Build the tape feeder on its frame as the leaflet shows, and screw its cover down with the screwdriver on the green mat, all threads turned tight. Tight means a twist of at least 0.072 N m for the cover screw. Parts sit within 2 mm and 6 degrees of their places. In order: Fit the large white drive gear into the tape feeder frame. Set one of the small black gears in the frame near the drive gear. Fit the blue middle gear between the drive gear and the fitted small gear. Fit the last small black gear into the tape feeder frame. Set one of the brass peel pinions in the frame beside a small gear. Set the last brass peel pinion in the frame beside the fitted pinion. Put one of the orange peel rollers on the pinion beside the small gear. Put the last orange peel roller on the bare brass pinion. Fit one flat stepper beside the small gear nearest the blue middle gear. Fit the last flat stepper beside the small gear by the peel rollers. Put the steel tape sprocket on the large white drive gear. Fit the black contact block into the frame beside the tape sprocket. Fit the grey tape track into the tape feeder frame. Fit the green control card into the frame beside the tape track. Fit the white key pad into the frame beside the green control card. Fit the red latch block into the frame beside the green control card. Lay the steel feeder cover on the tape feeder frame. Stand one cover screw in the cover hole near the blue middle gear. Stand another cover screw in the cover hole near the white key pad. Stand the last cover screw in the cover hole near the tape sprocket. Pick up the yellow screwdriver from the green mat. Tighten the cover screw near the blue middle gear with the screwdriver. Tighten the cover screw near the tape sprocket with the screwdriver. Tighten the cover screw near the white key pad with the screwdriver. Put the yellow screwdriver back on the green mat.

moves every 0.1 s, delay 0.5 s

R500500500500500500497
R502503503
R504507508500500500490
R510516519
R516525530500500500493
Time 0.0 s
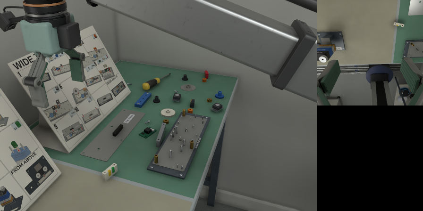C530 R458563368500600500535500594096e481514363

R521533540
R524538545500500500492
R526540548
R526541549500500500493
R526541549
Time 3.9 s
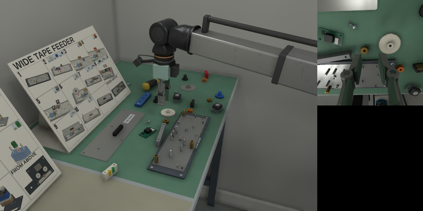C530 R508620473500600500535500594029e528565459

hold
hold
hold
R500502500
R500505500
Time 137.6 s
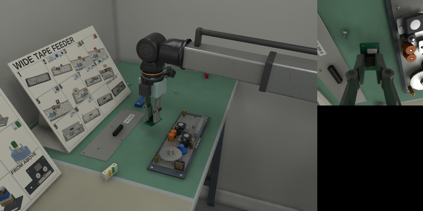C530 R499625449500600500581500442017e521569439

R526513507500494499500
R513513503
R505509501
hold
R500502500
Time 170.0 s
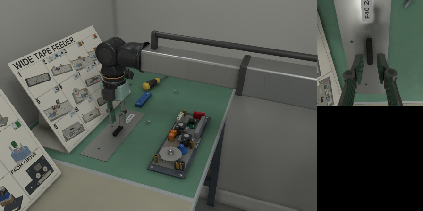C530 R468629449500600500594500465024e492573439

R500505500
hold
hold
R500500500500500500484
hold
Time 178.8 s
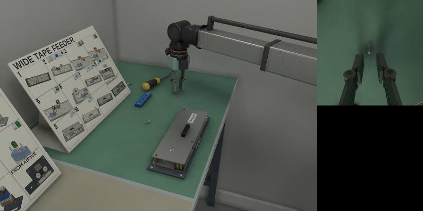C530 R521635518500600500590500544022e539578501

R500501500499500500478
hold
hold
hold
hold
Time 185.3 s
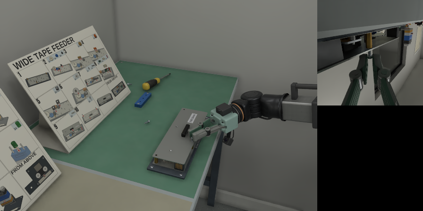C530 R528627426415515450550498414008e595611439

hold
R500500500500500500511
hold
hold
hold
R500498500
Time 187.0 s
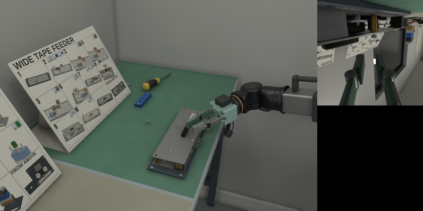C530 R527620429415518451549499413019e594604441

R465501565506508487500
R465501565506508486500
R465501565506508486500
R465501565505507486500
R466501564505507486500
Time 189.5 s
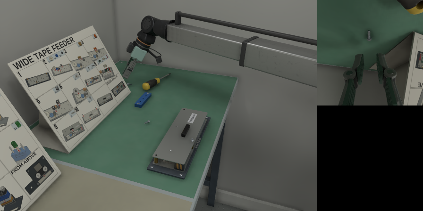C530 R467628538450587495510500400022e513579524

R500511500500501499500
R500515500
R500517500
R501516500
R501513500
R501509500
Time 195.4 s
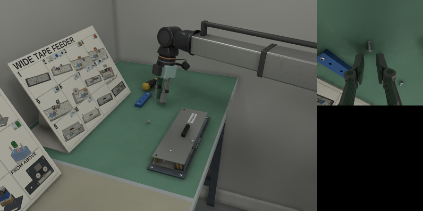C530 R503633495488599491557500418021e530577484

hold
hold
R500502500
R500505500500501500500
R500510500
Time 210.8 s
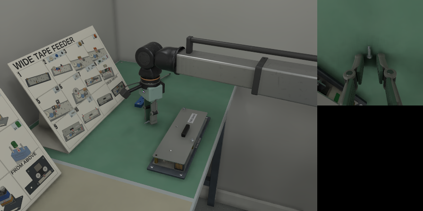C530 R495638465500600500446500584022e517581453

hold
R500495500
R500490500
R500480500
R500473499
R500466497501499499500
R501463493502497496500
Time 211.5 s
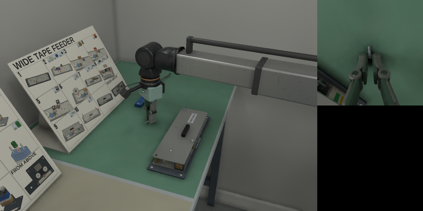C530 R495638465500600500446500584008e517581453

R502469486506495492500
R502478478509492487500
R502487472512490484500
R503493470513489483500
R503497469513489483500
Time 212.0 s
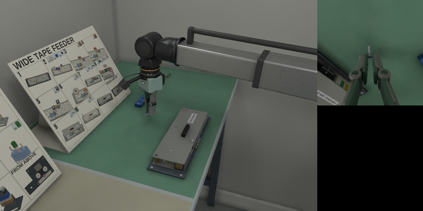C530 R495627464501600501445500584008e516571452

R503499469514490484500
R503499469515490484500
R503499469515490485500
R503499469515489485500
R502499469516489485500
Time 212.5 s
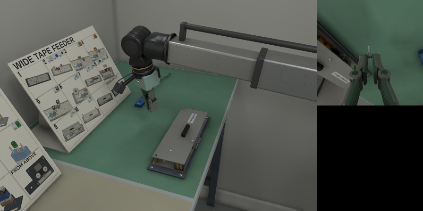C530 R496620455518597515436500577008e510567439

R502499469517489486500
R502498469517489487500
R502498469517489487500
R502498469517490488500
R502499469518490488500
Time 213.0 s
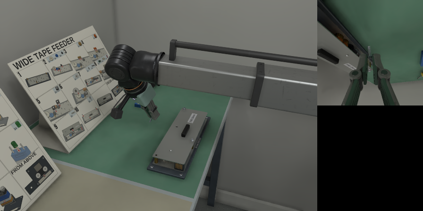C530 R497620441535584541424500565008e501573412

R502499469519489489500
R502498469519489489500
R501498469519489490500
R501498469519489490500
R501499469519489491500
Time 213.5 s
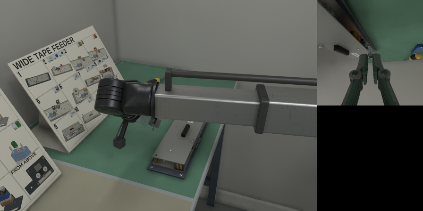C530 R498620430540566563416500554008e500580393

R501502469520490492500
R501505470519490493500
R501510476516492494500
R501513484511494496500
R500513491
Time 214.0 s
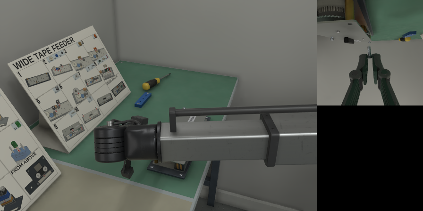C530 R499619416536538585408500539008e503595367

R500510496
R500506499
R500503500
hold
hold
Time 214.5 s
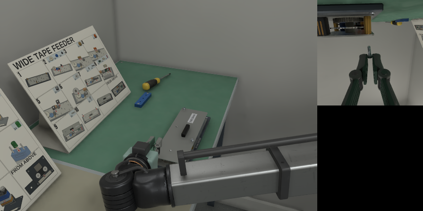C530 R499622407528517594404501529008e508609354

hold
R500500500500500501500
R500502500501500503500
R500503500502500503500
R500504500
R500505500
R500505500
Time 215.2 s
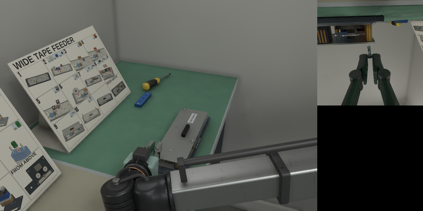C530 R499624407528516595404501528008e508610354

R500506500
R500506500
R500507500
R500507500
R500506500
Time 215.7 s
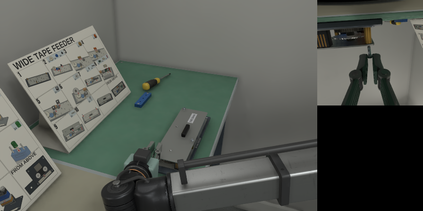C530 R499625407528515595404497528008e508612354

hold
hold
R500500500
hold
hold
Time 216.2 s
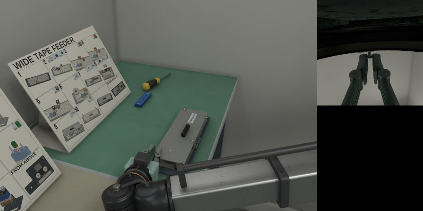C530 R499628407528515595404497528008e508614354

hold
R500500500500500500511
hold
hold
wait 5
R500499500
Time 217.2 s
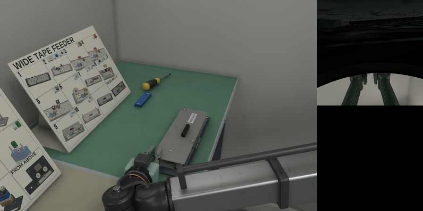C530 R499629407528516595404497528008e508615354

R500495500
R500490500
R500480501499500500500
R500472506498500501503
R500472521494501502500
R499478539489502504505
R499488556484503505500
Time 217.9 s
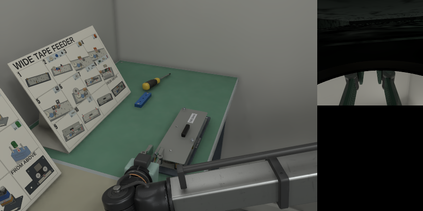C530 R499628407528516595404497528019e508614354

R499495565481504506507
R499499570479504507500
R498501571479504507503
R498502571479504508500
R498502571479504508500
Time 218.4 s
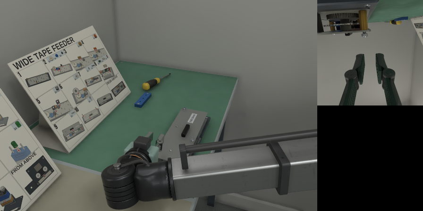C530 R499618414529524593405497530019e507600364

R498502571479504508500
R498501571479504508505
R499501570480504509500
R498500570480504509500
R498501570480504510500
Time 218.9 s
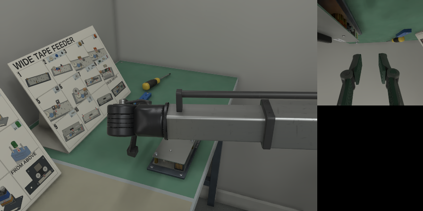C530 R498618443530552580407498536029e506586397

R498501571480504510504
R498501571480504510500
R498501571480504510503
R498501570481504510500
R498500570481505511500
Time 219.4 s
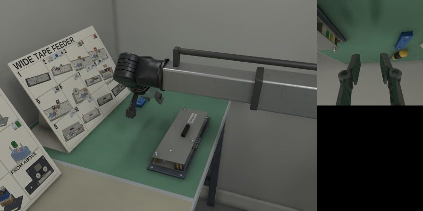C530 R497619472527576559409499542034e506575433

R498500570481505511500
R497500570481505511504
R497502569481504511500
R498504565483504511500
R499511552486503509500
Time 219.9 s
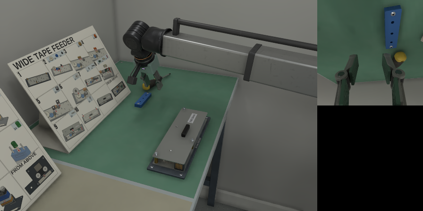C530 R496619501518593533412500548041e508567473

R499516537490502507500
R499517520
R500513510
R500508503
hold
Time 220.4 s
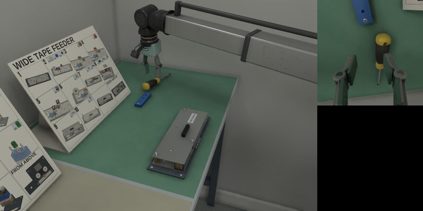C530 R495620529504600507416500554045e512565512

hold
hold
hold
R500502500500501500500
R499505500
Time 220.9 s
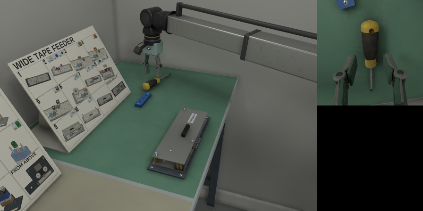C530 R495626536500600500416500555045e513570519

R499510500
R499515500500501500500
R500518500
R500520500
R500519500
R500517500
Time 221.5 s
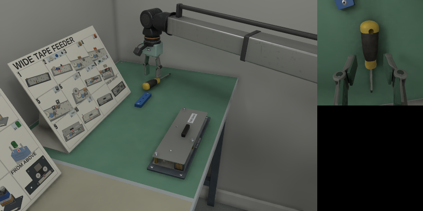C530 R495627536500600500417500556045e513571519

R500513500
R500510500
hold
hold
hold
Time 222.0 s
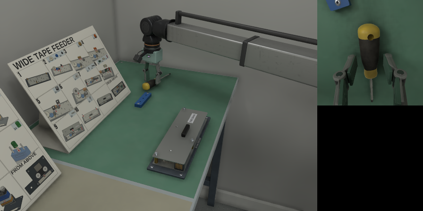C530 R495635536500600500417500556045e513578519

R500500500500500500480
hold
hold
hold
hold
hold
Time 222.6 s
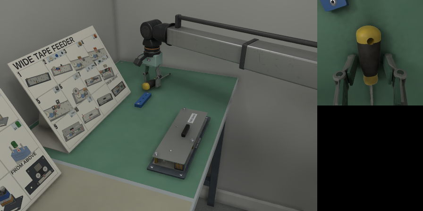C530 R495637536500600500417500556045e513580519

hold
R500500500500500500490
hold
hold
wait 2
R500496500
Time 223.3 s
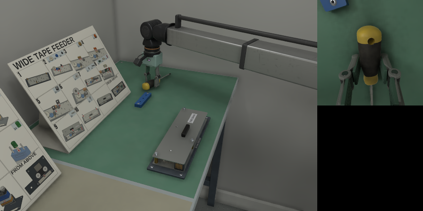C530 R495637536500600500417500556032e513580519

R500490500
R500479500
R501470499
R507465493500496500500
R516465484500492500500
R529475472500485500500
R538485463500480500500
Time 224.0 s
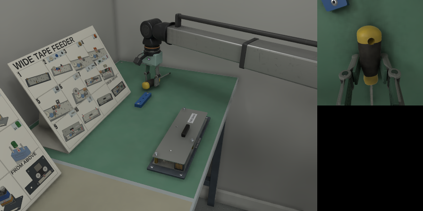C530 R495635536500600500417500556032e513579519

R545494457500476500500
R547497454500475499500
R548499453500474499500
R548500453500475499500
R548500453500475500500
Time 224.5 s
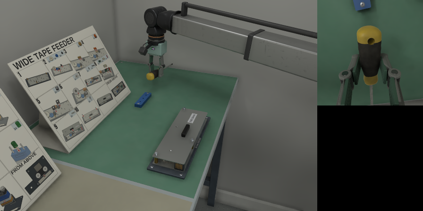C530 R500623530499600500412500547032e518568515

R548500453500475500500
R547500453499474500500
R547500454499474500500
R546501455500475500500
R545503456500476500500
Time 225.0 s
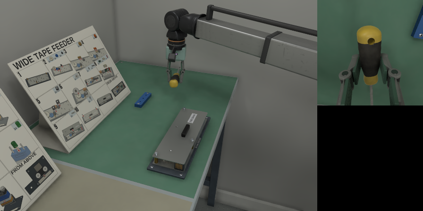C530 R520622512500600500401500513032e536567497

R542507459500478500500
R537512464500480499500
R530517471500484499500
R523520477500488500500
R516522485500492500500
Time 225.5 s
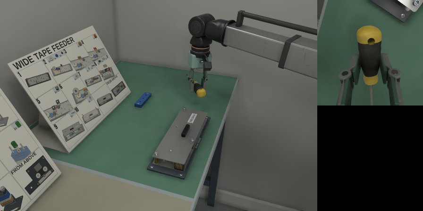C530 R539623493499600500403499477032e556567478

R510522491500495500500
R505520496
R502518498
R500513499
R500509499
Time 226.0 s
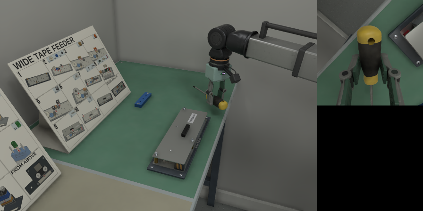C530 R553629480500600500411500454032e571572464

R500505500
hold
hold
R500500500
hold
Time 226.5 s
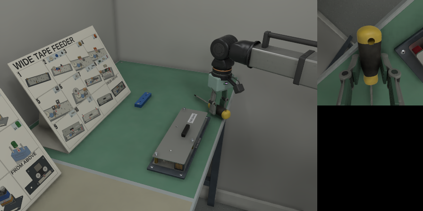C530 R554636478500600500413500451032e573579462

hold
R500500500500500500516
hold
hold
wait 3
R500498500
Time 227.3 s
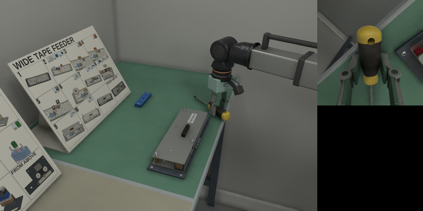C530 R554637478500600500413500451032e573580462

R500494500
R500486500
R500476500
R500469499504500502500
R501466499509500505500
R501469498515500508500
R502476498518500510500
